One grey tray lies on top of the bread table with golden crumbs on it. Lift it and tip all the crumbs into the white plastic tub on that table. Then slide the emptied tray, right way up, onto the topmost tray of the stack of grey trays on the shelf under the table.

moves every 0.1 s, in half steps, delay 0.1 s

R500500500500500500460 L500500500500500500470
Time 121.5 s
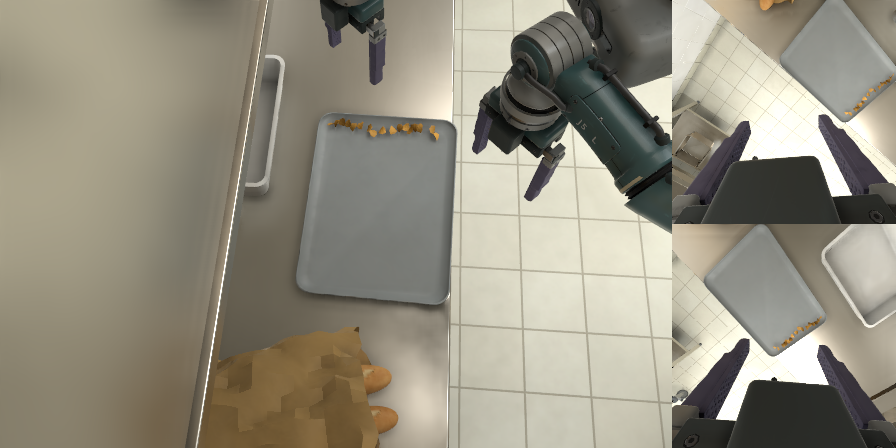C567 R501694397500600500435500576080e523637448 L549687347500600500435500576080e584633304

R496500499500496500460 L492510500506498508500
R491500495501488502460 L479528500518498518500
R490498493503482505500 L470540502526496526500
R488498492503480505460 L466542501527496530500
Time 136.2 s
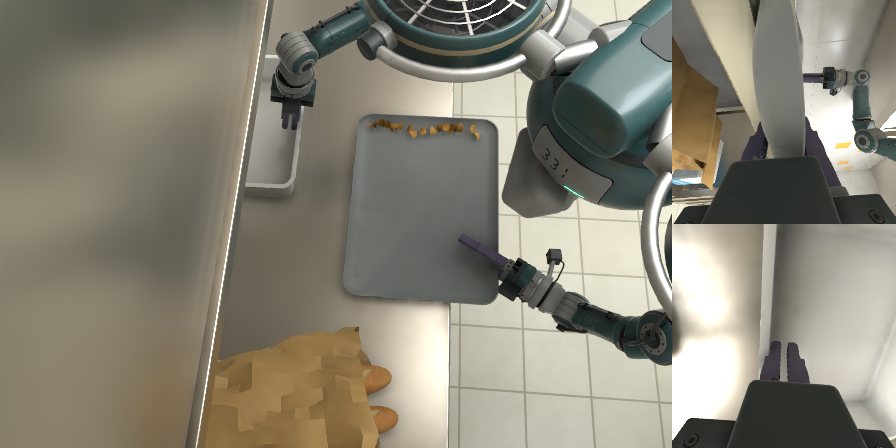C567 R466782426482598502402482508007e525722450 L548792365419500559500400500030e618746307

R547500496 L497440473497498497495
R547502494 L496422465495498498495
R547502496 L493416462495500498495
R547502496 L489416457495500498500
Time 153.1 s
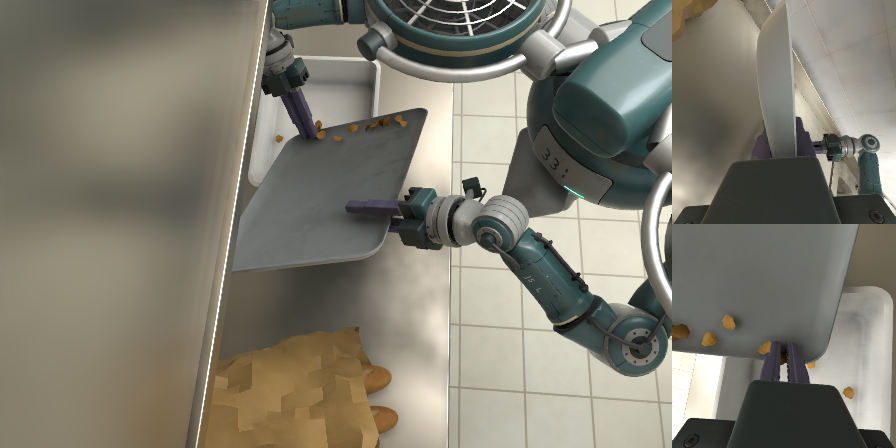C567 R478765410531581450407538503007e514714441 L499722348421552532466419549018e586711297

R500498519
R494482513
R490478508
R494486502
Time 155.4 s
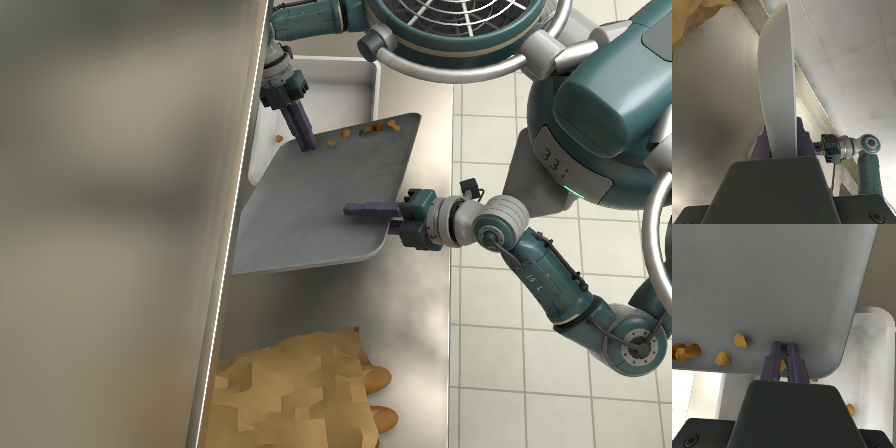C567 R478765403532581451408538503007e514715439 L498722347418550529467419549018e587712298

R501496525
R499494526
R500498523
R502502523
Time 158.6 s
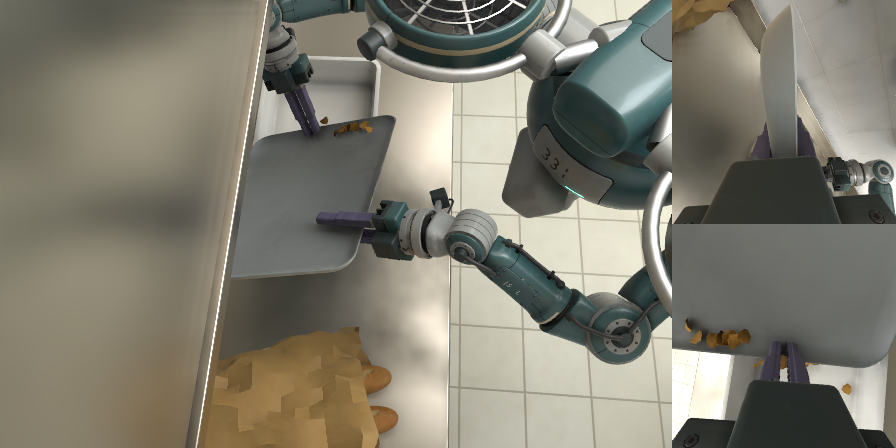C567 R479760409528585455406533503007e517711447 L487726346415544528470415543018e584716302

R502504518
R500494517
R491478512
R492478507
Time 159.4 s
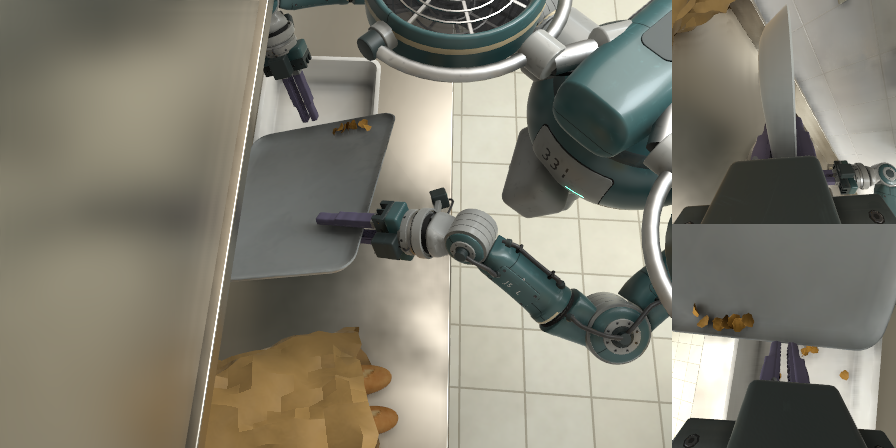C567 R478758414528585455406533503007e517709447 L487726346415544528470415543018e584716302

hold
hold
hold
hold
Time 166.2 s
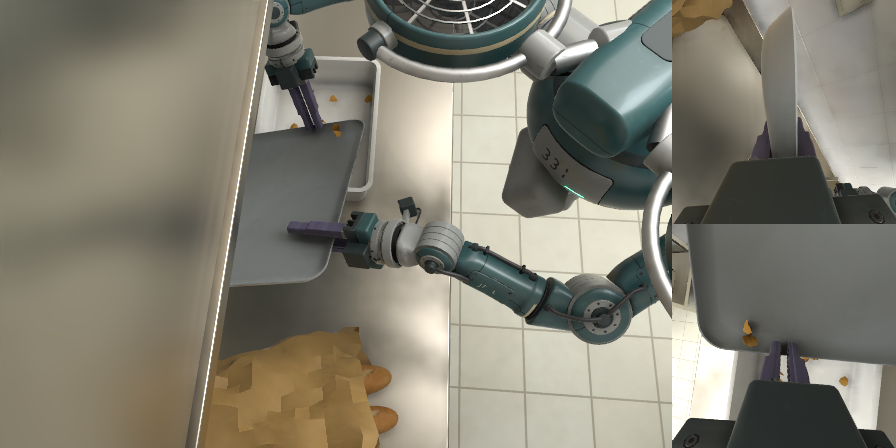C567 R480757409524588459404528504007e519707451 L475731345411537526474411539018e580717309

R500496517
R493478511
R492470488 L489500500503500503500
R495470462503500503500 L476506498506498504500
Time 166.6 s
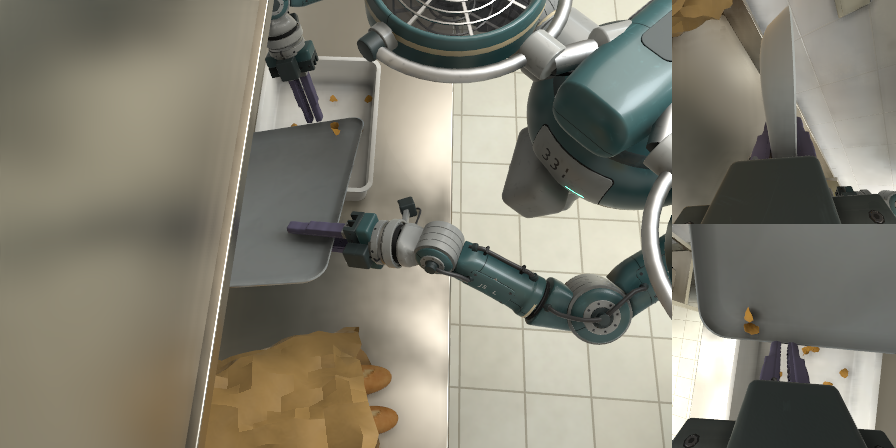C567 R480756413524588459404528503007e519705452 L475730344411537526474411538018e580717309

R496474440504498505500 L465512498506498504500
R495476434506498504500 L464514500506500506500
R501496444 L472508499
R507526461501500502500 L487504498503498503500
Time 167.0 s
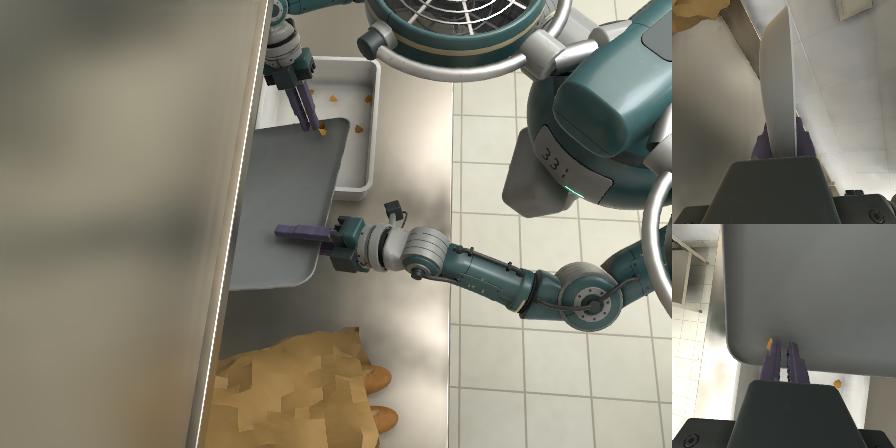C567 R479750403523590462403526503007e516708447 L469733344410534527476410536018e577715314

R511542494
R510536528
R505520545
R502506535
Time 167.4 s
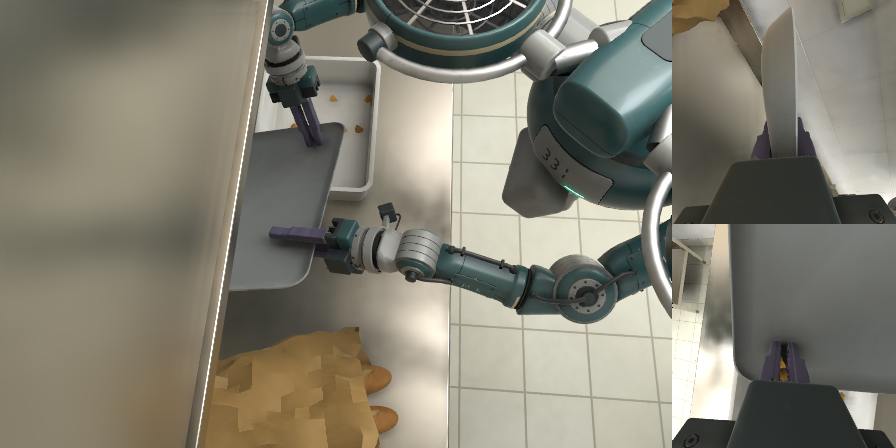C567 R481756401522590462403525504007e517709448 L468734344410534526476410536018e576715316

R499496526
R498490524
R499492526
R500496523e505492509
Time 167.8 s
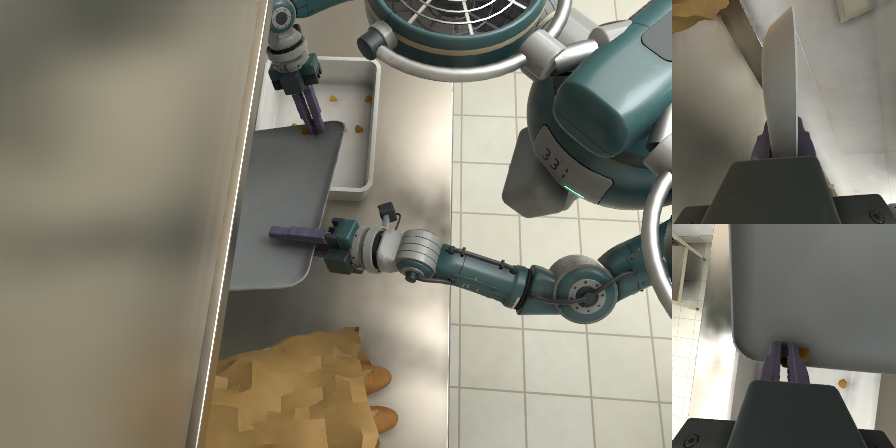C567 R481756407522590462403525504007e519705452 L468734344409534526476409535018e576715316

R502502523
R503504520
R500494517
R493478511
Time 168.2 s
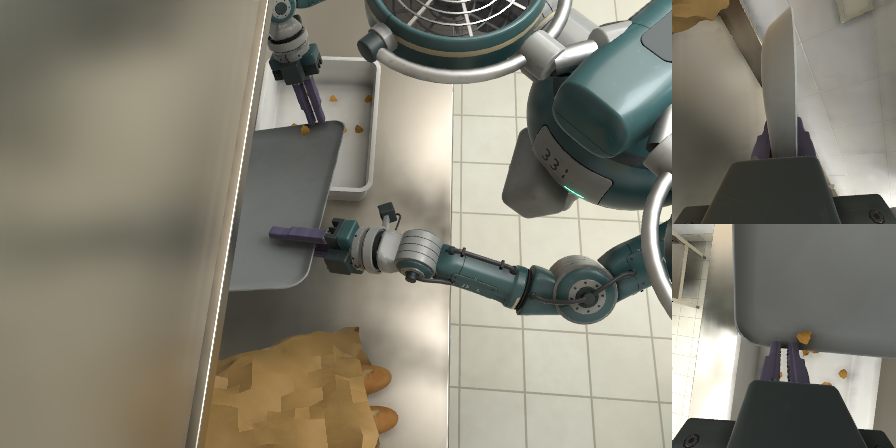C567 R482756412522590462403525504007e521703454 L468734344409534526476409535018e576715316

R493476505
R496486501
hold
hold
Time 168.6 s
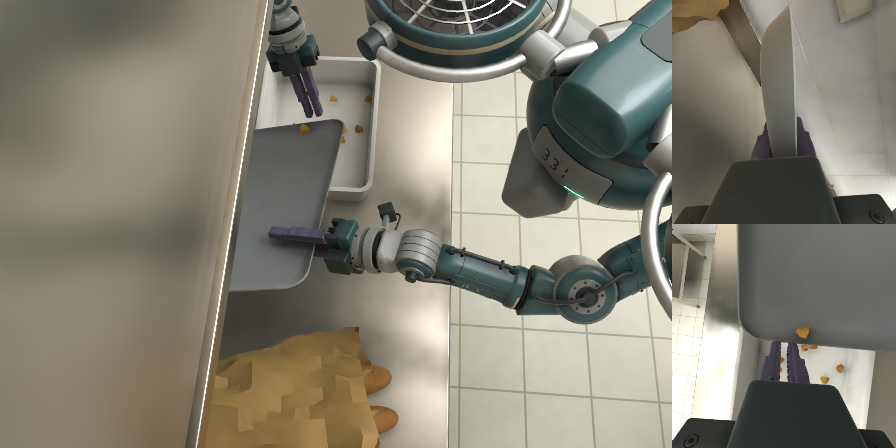C567 R481753413522590462403525504007e520701454 L468734344409534526476409535018e576715316

R499498498 L500496500
R496496482499500498500 L504494501501502502500
R494494466 L511492500
R490490455497500499500 L513492500500502500500
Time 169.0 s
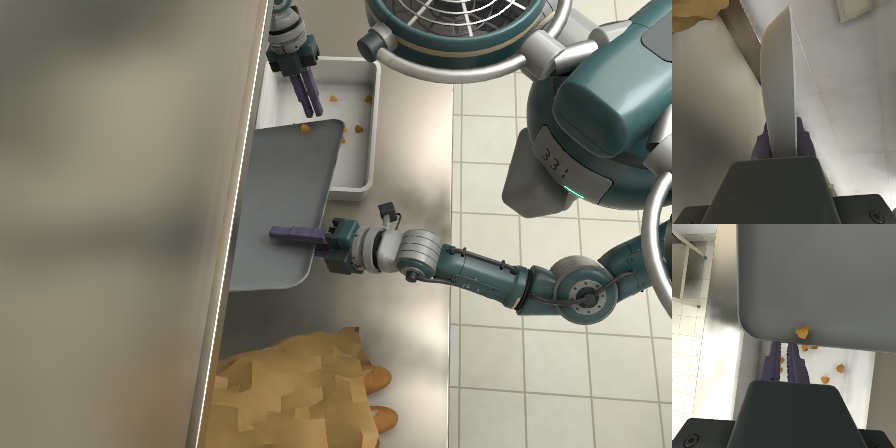C567 R481753412522590462403526504007e520702453 L468733344410534526476409535018e576715315

R492490454 L513492500
R493494456499502498500 L511492500
R502518463499500498500 L507494502501500502500
R509538478
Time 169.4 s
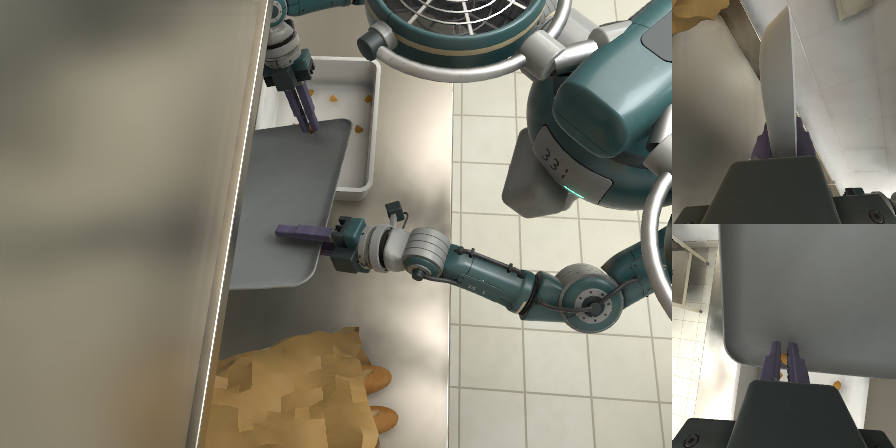C567 R479751403523589461404527504007e516708447 L471732344410535527476410536018e578716313

R511538502
R506522523
R501508532 L500494500505500502500
R499500528 L500496500
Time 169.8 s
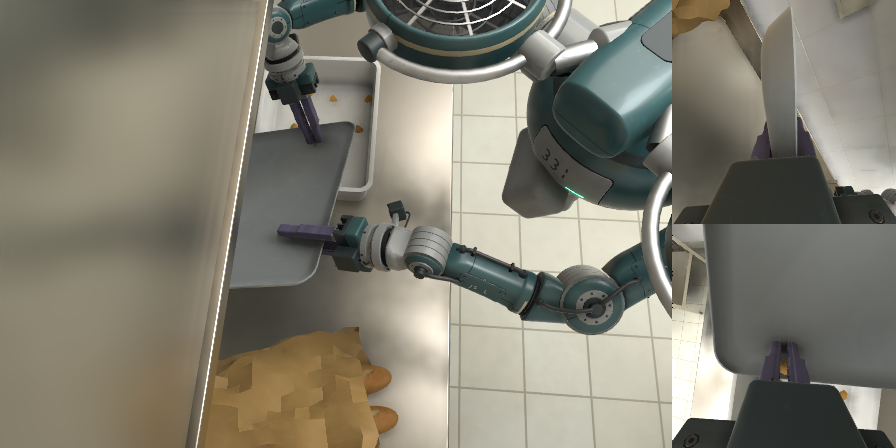C567 R481757402524589461404527503007e517710448 L471732344410536526476411538018e578716312

R498494524
R499492526
R501494525
R501498521
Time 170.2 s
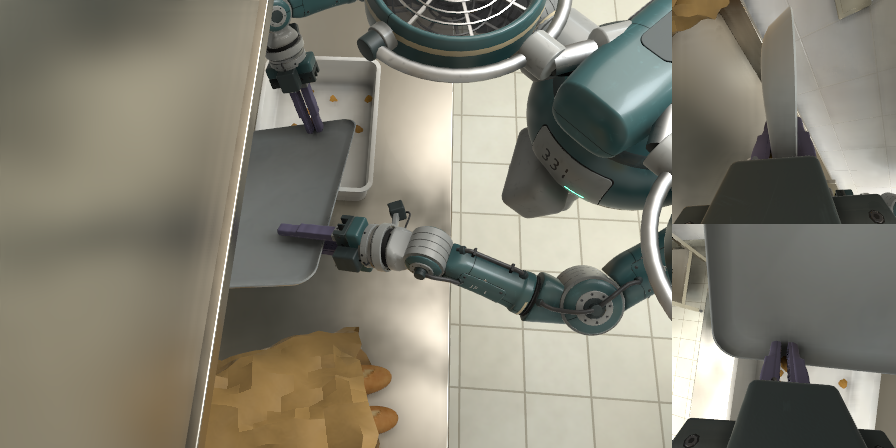C567 R481756408524589461404527503007e519707451 L471732344410535527476410537018e578716312

R501502521
R500502519
R497488514
R494476506
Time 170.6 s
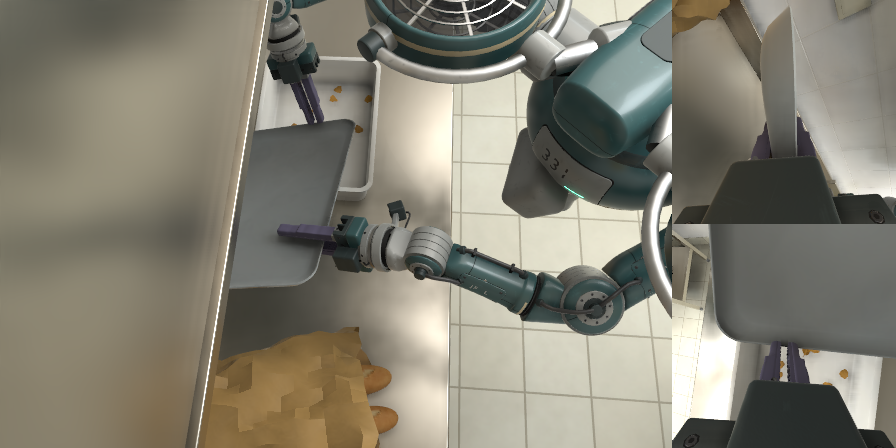C567 R481757412524589461404527503007e520704453 L471732344410535527476410537018e578716312

R493480505
R498492501
hold
hold
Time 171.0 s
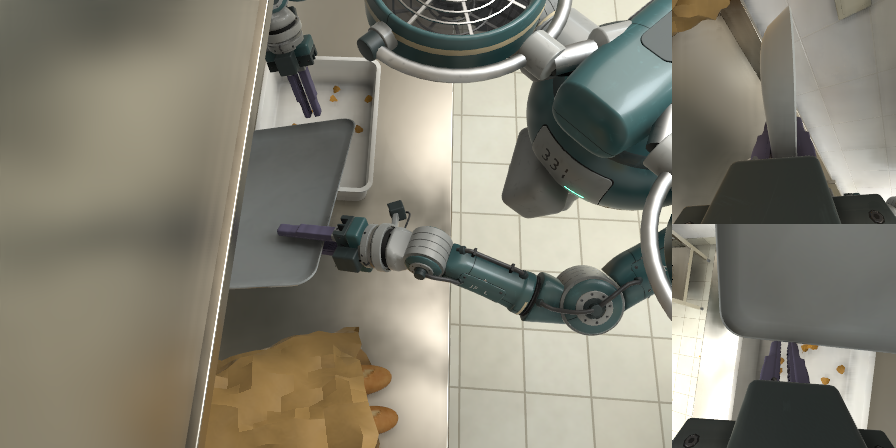C567 R480753413524589461404527503007e519704452 L471732344410535527476410537018e578716312

R501500502 L502498499
R505502507503502503500e508488512 L513498493506500504500
R507504508506502504500e512480517 L523500487508500506500
R510506505508500506500e512484515 L531500485508498506500
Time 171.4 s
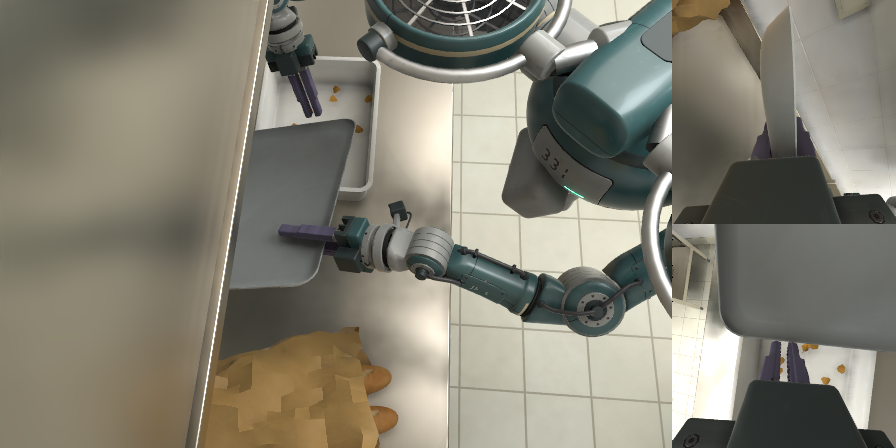C567 R481753414523589461404526504007e520703453 L472732344410535527476410536018e579717311

R511504500508498504500e510502509 L533500484508498506500
R511504502508498506500e511524507 L533498484509500507500
R513506508509500507500 L539500480511500507500
R522510513514500510500 L559500470514498510500
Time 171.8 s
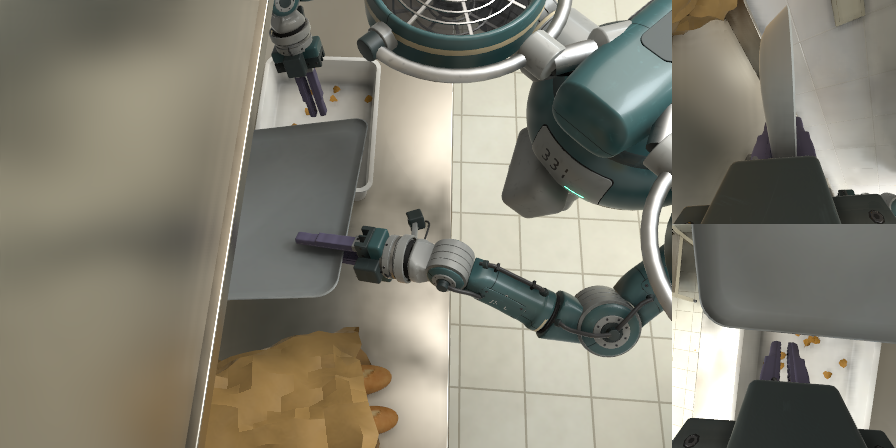C567 R483754414520592467403523505007e522703455 L479733341409530528479408532018e585723306

R530514519522502513500 L581506460519496512500e586548456
R533514520524502515500 L595510456520496514500e602548459
R533512520522502515500e531524515 L595510456517494513500
R531512521522500515500e529512517 L593512456514492510500
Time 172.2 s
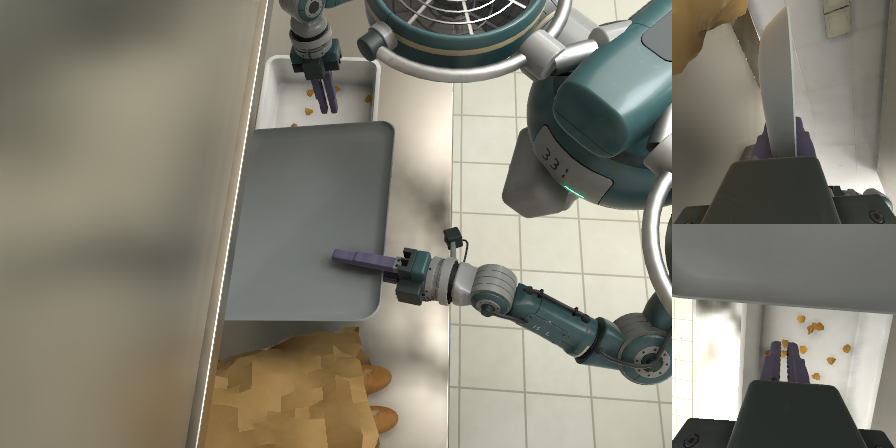C567 R488757418511597479401513508007e528712458 L494734333407521529485403521018e602732298

R533514520524500515500e528504518 L594516454514490510500
R532512518524500515500e525500517 L594516454514490510500
R532512518522500515500e525494517 L594516454512490509500
R533512520522500515500e525492517 L593516456512490509500
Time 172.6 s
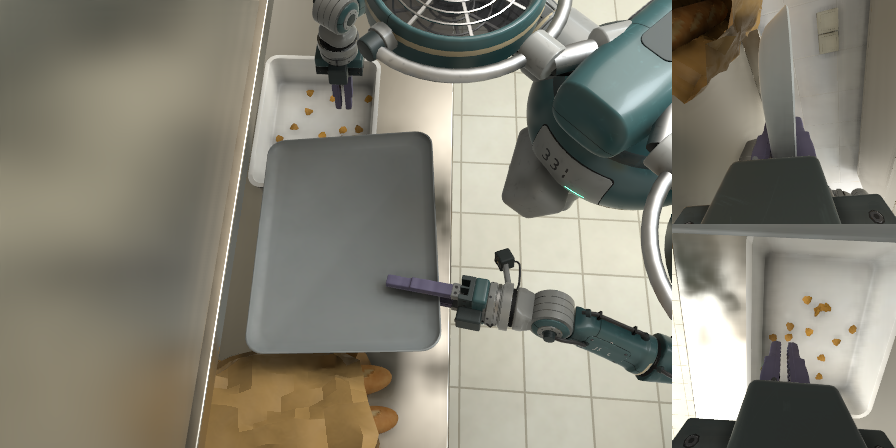C567 R495759422499600495400500510007e534714462 L514737324404512524490401511018e625738295

R533512520524500515500 L593516456512488509500
R533510520524500515500 L595518456513488508500
R529508517519500512500 L583516460511490507500
R519506510511500507500 L550510474508494506500
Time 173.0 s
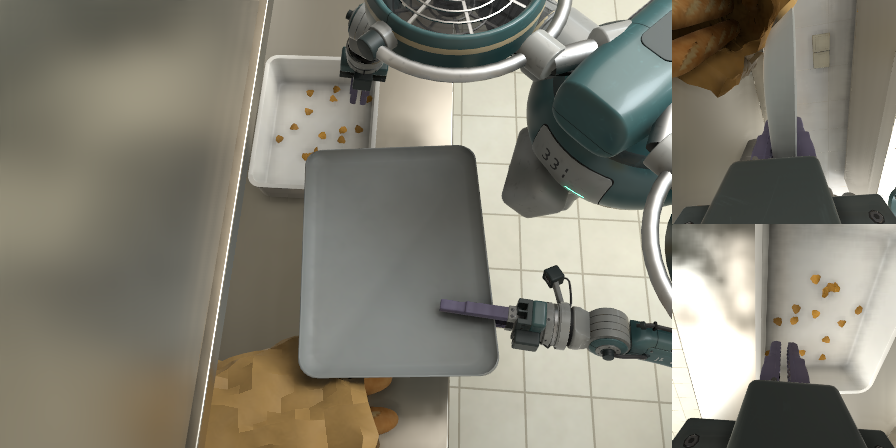C567 R501761426487598512401486509007e539713464 L534740315402506518494400504018e647736297

hold
hold
hold
hold
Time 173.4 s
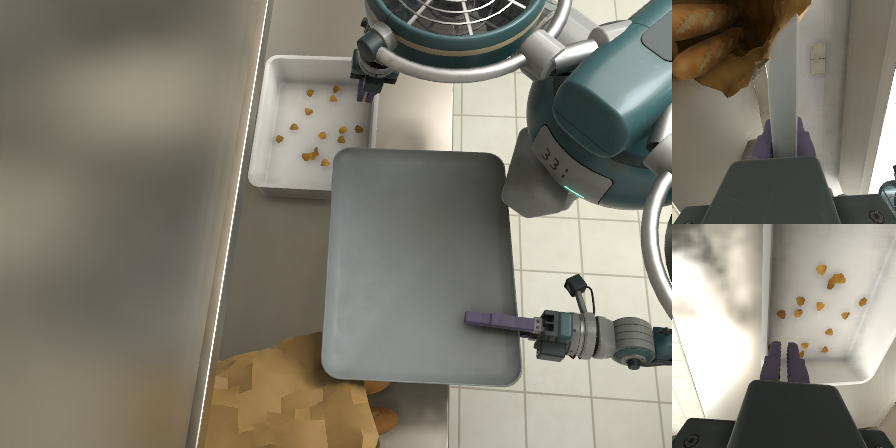C567 R504762428484597517402483508007e540714465 L540741312401504516496400502018e654733298

hold
L499498498
L499500496
hold
hold
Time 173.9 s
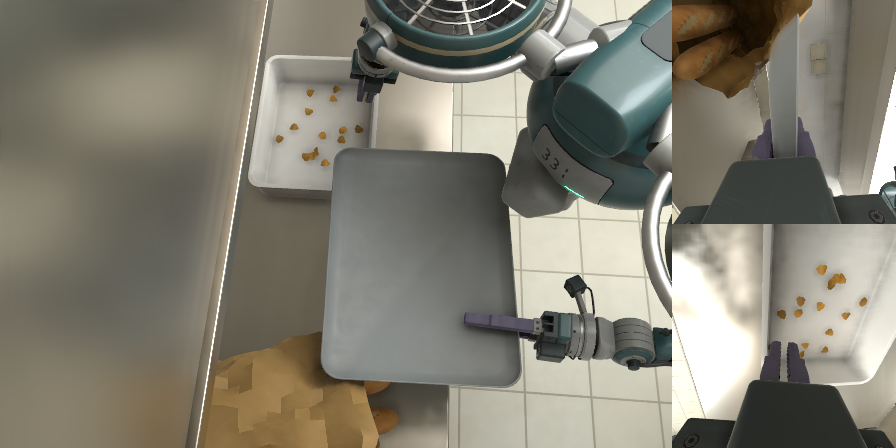C567 R504762428485597517402483508007e540714465 L540742312401504516496400502018e654733298

L500498500
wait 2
R519516487492500496500
R546540473481498490500
R554560468476498487500
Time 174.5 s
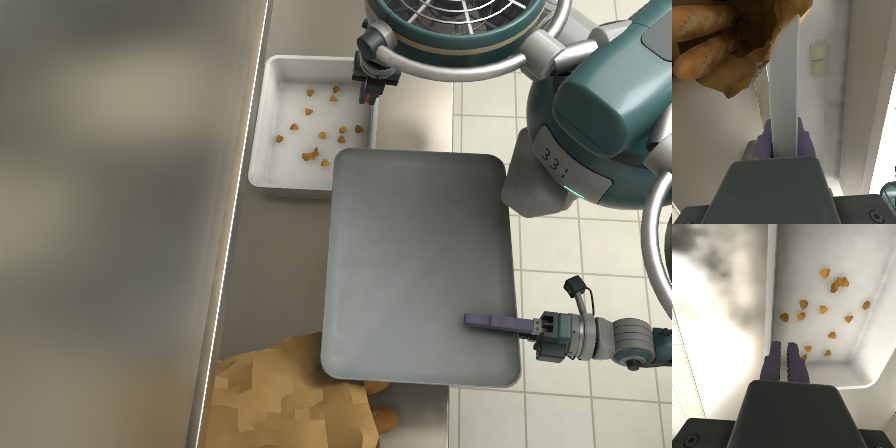C567 R506764426486598513401485508007e541714465 L540742312401504516496400502018e654733298

R542566474479498488500
R514562485487498494500
R485552495
R458538500498500501500
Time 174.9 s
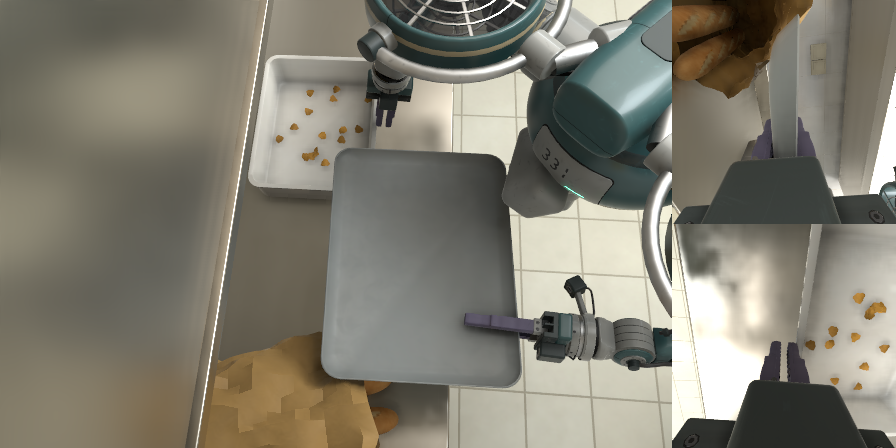C567 R512777422493600501401493508007e549719466 L540742312401504516496400502018e654733298

R438520505499500503500
R424506508
R420502507499500504500
R417500506
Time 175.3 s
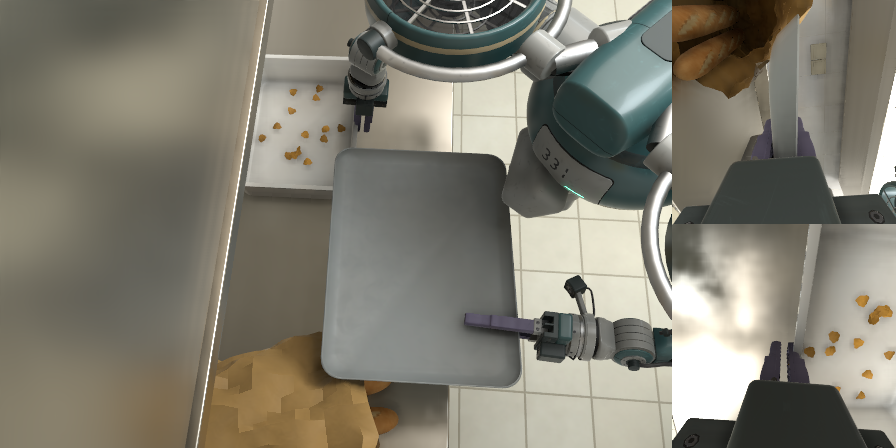C567 R500781423492600501401492508007e543719464 L540742312401504516496400502018e654733298

R419500506501500504500
R419498506501500504500
R419498506499500504500
R424498506499500504500e449460476
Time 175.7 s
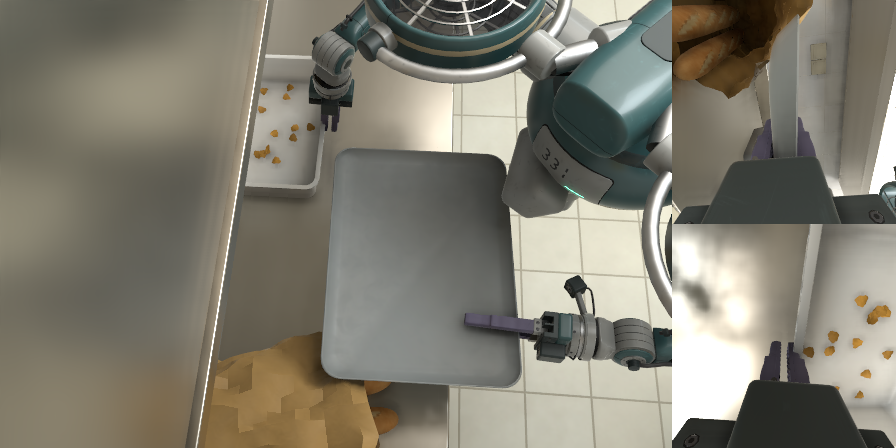C567 R483781424490600501401490508007e532714460 L540742312401504516496400502018e654733298

R432498505499500504500
R433498509500500506500e472500474
R431498508e478540463
R429500504501500504500
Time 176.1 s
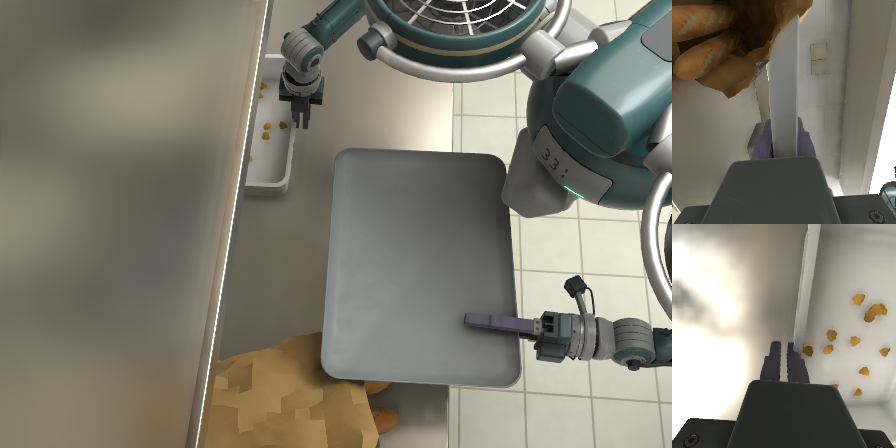C567 R469781426488599501401487508007e523709455 L540742312401504516496400502018e654733298

R451500499
hold
R516500498502500506500e511478524
R543498495501500508500e518436549
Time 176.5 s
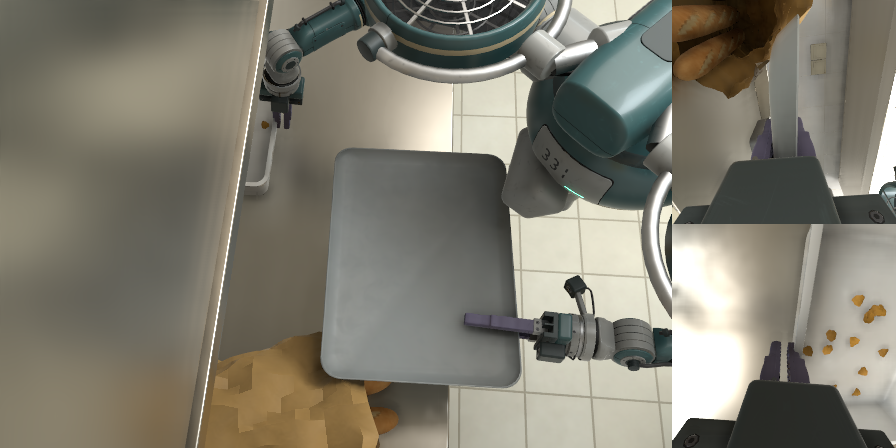C567 R461781426487599502401486508007e520716448 L540742312401504516496400502018e654733298

R555500493500500506500
R537500491e508450523
R514500493e506500506
Re511532502
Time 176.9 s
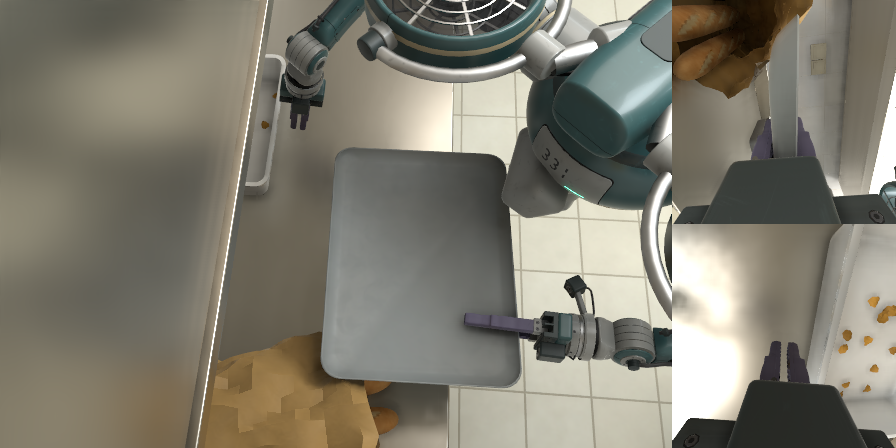C567 R470781425482598502402482508007e522704455 L540742312401504516496400502018e654733298

Re513544500
Re514546497
R508500497500500500540e519546500
R537502491499498504540e538546512
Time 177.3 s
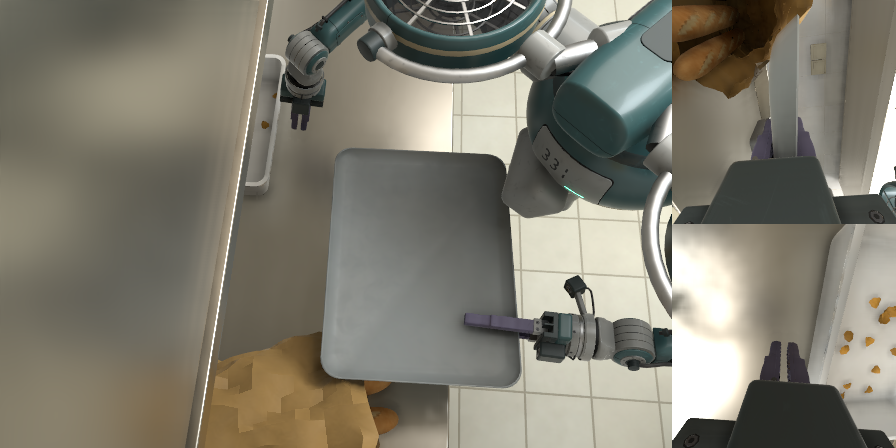C567 R470781425483599502402483508007e525712455 L540742312401504516496400502018e654733298

R568502488501500508540e558542526
R583502489501500510540
R583500487501500510540
R582500486501500508533
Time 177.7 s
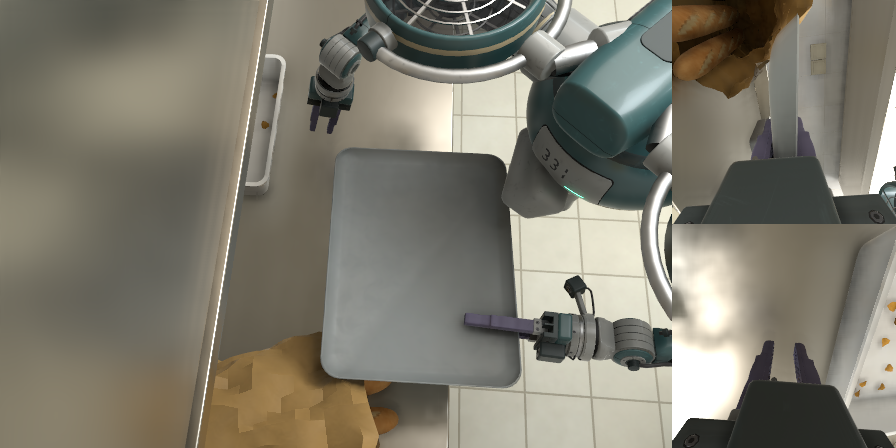C567 R483781423477597502403477508028e535720459 L540742312401504516496400502018e654733298

R578500487501500508500
R548500491
R518500496
hold
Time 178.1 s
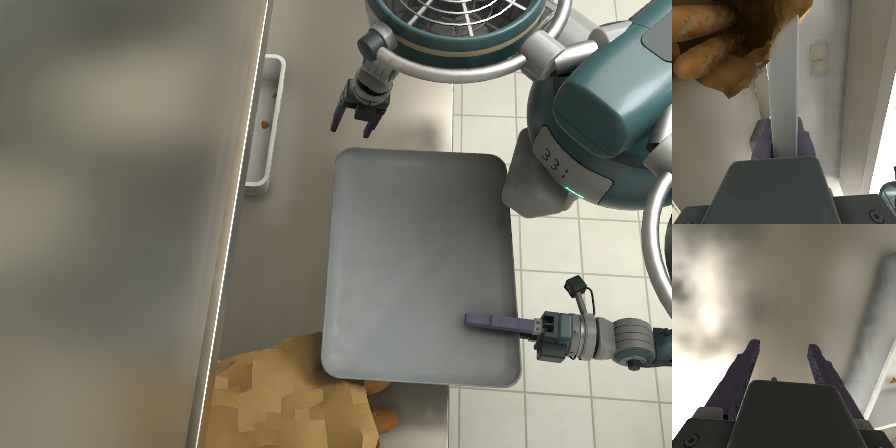C567 R496781421472596503404472508056e546724463 L540742312401504516496400502018e654733298

hold
hold
L500496500
R500494500e500494500 L500492500e501494502
R500486500e502484499 L500484500e501486502
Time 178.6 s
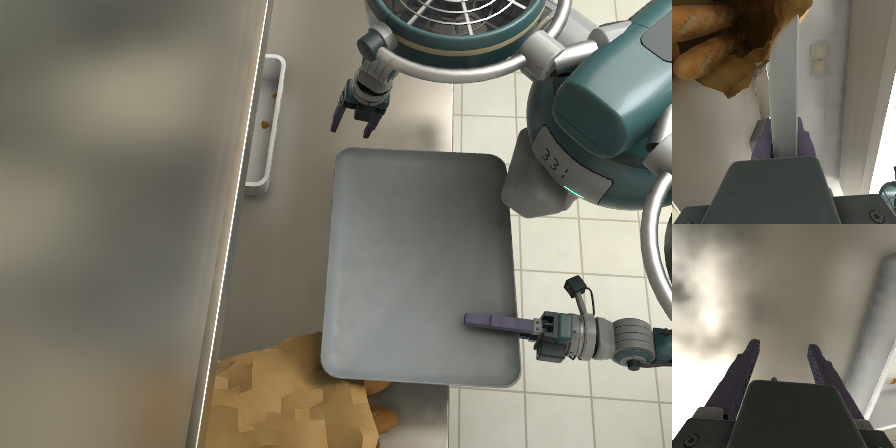C567 R496781421473596502404473508056e546724463 L540742312401504516496400502018e654733298

R500478500e502476499 L499476498e501478502
R500472500e500470500 L499470498e501472502
R500464500e500464500 L499464498e501466502
R499458498e500458500 L500456500e501462504
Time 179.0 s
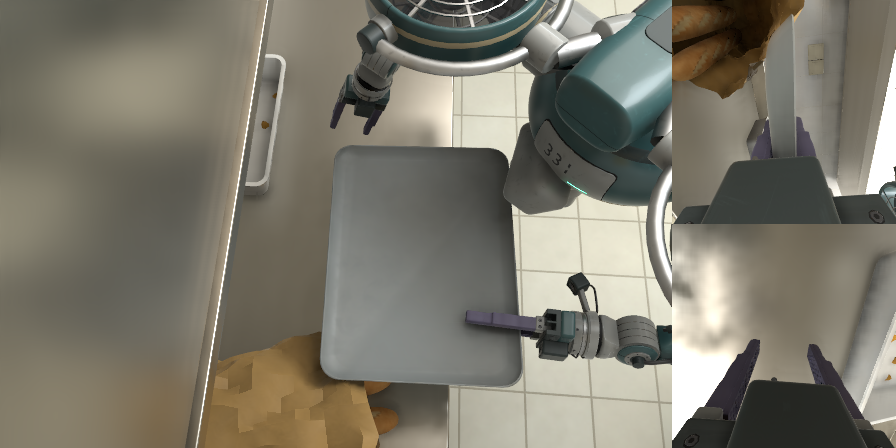C567 R496777421473596502404473508056e546719463 L540737312401504516496400502018e654728298

R499452498e500456500 L498450501e501458502
R500446500e498454501 L498442501e500456500
R500448500e498456501 L498446501503500503500e500458500
R500452500e498456501 L500448500e501458502
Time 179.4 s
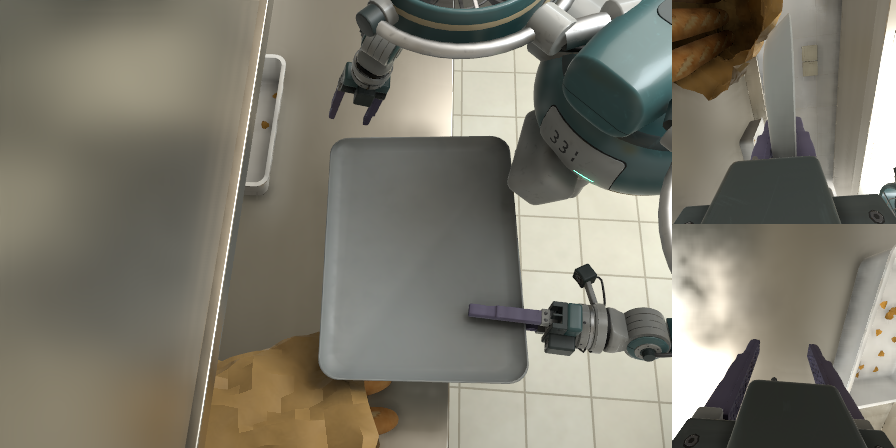C567 R496767421473596502404473508056e546710463 L540728312401505515495400501018e654720298

R500456500e500456500 L500452500e501458502
R498458501e500456500 L500454500e501458502
R500458500e500456500 L500456500e501458502
R500456500e500456500 L500454500e501458502
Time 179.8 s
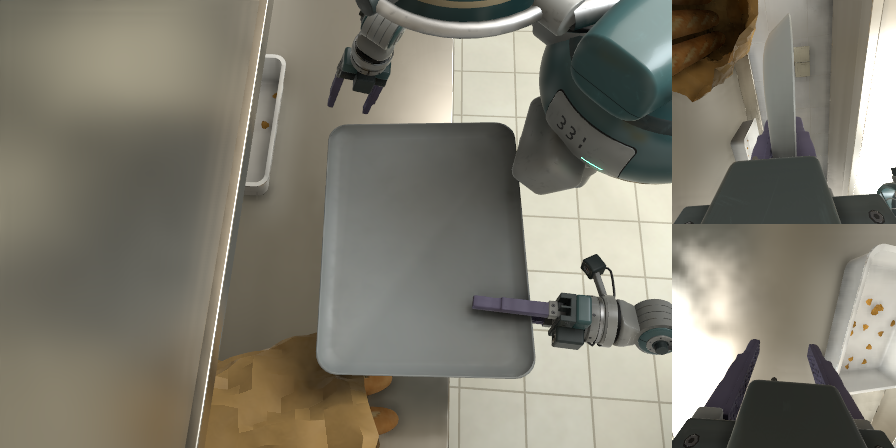C567 R496758421473596502404473508056e546701463 L540718312401504515496400501018e654710297

R500458500e500456500 L500456500e501458502
R500456500e500458500 L498454501e499458503
R500458500e500456500 L498456501e499458503
R499454498e500454500 L498452501e500456500
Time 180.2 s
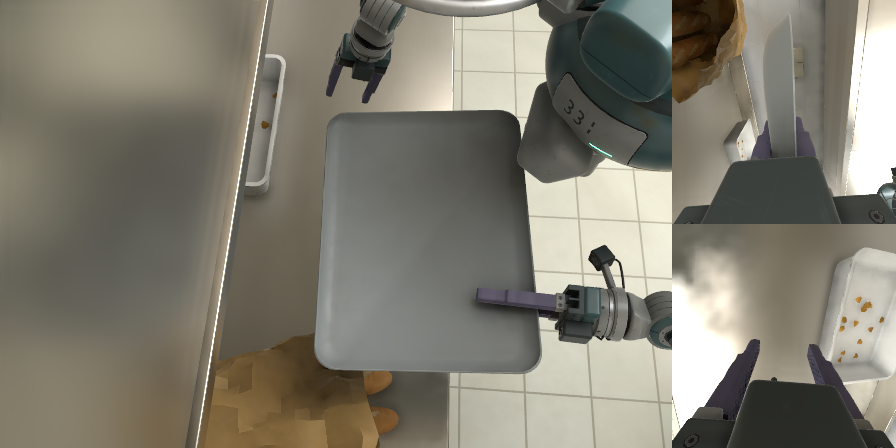C567 R496749421473596502404473508056e546693463 L540709312401504515496400501018e654701297

R500458500e500456500 L500456500e500456500
R498452501e500456500 L500450500e499454498
R498454501e500456500 L500452500e500454500
R500458500e500456500 L498454501e500456500
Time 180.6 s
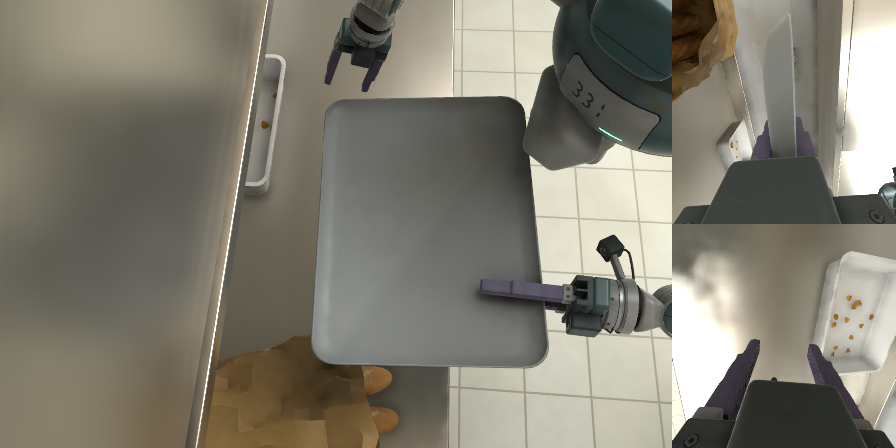C567 R496739421473596502404473508056e546683463 L540700312401505515496400501018e654691296

R500456500e500456500 L498454501e499454498
R500456500e500456500 L498452501e500458500
R500456500e500456500 L498452501e501460504
R500460500e500456500 L498456501e500464506
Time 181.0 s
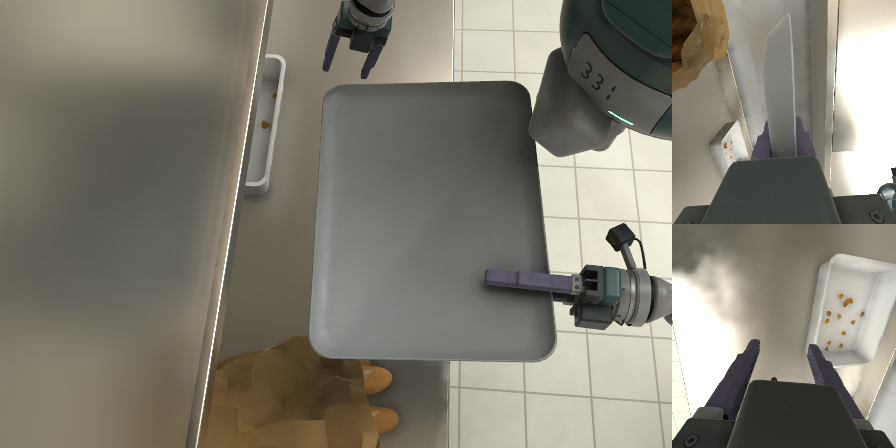C567 R496730421473596502404473508056e546674463 L540691312401505515495400501018e654681295

R500458500e500458500 L498456501e500464506
R500458500e500458500 L498456501e500464506
R499456498e500458500 L498454501e499462504
R500458500e500458500 L498456501e500462506
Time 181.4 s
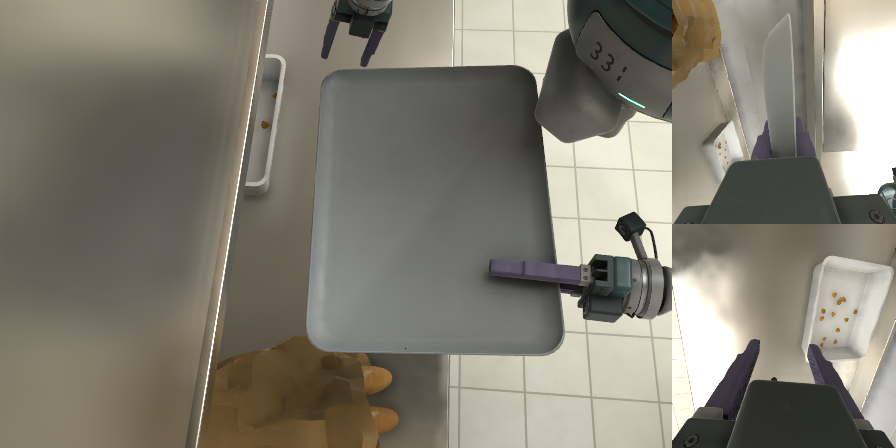C567 R496722421473596502404473508056e546666463 L540682312401505515495400501018e654673295

R500458500e500458500 L498454501e501462504
R500460500e500458500 L498456501e500464506
R499458498e500458500 L498456501e500464506
R500458500e500458500 L500456500e500462506
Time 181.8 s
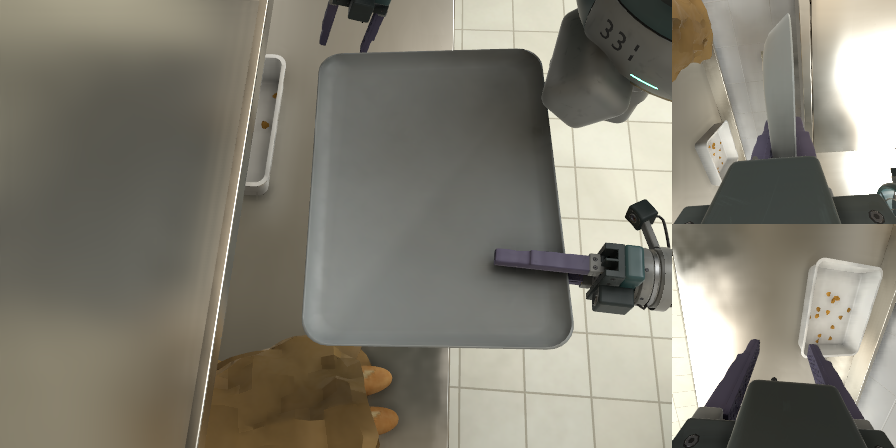C567 R496713421473596502404473508056e546657463 L540674312401505515495400501018e654664295

R500458500e500458500 L500454500e501462504
R500460500e500460500 L499456503e499464504
R498460501e500460500 L498458501e500466506
R498460501e500460500 L498458501e500466506
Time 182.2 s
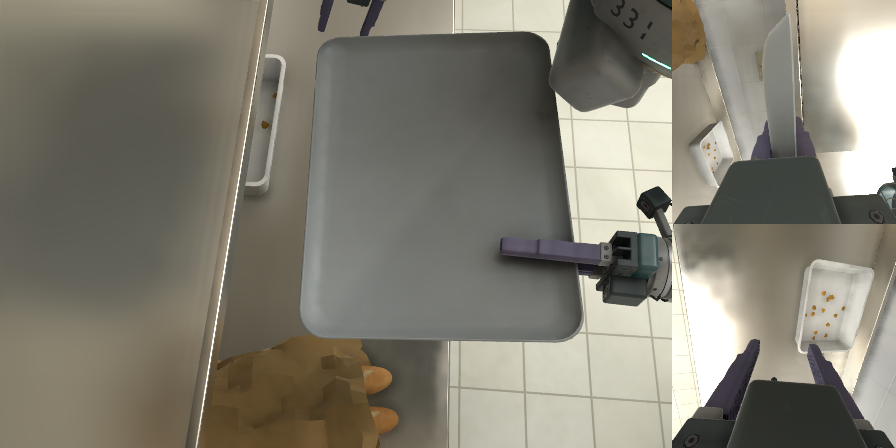C567 R496705421473596502404473508056e546648463 L540665312401505515495400501018e654656295

R500462500e500460500 L498458501e500466506
R500458500e500460500 L498454501e499462504
R500458500e500460500 L498456501e499464504
R500460500e500460500 L498458501e499464504
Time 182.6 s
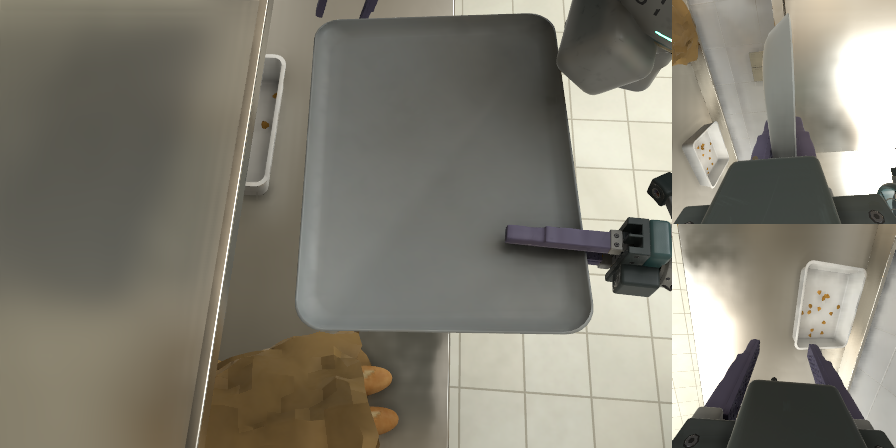C567 R496696421473596502404473508056e546640463 L540657312401505515495400501018e654647295

R500466500e500462500 L498464501e501470508
R500472500e501462497 L498468501e500472513
R500478500e501470497 L498474501e500480513
R499486498e502482499 L498482501e502494516
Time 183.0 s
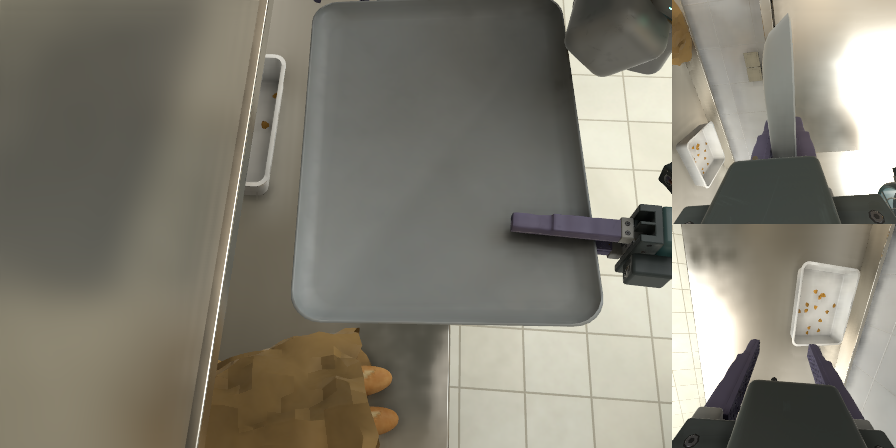C567 R496689421473596502404473508056e546632463 L540650312401505516495400501018e654640296

Re500494500 Le502504512
R500496500 Le501506508
L500496500e501506504
R500498500 Le501506504
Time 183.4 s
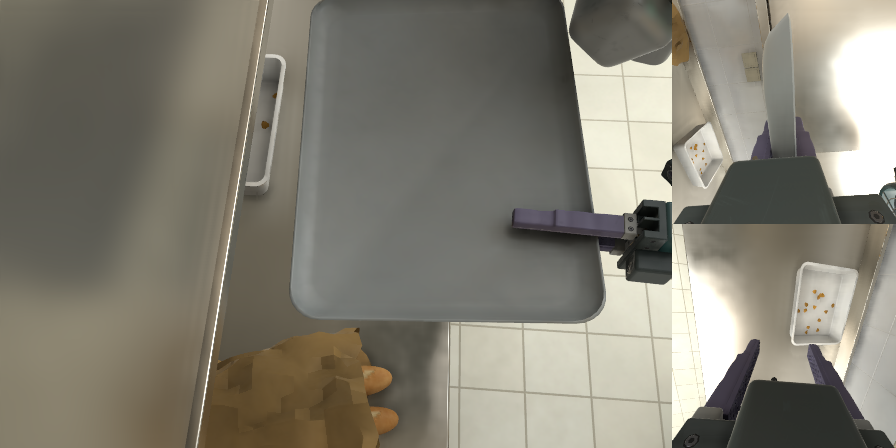C567 R496688421473596502404473508056e546630463 L540648312401504515496400501018e654639298

Le502506506
Le500506506
hold
hold
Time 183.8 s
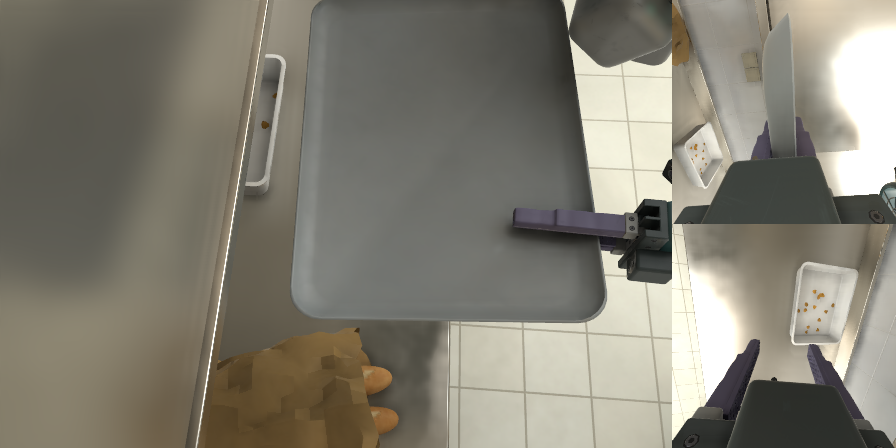C567 R496687421473596502404473508056e546630463 L540648312401504515496400501018e654639297

hold
R497502499498504501500
R494506496494508502500
R489512493489512504500e508506499
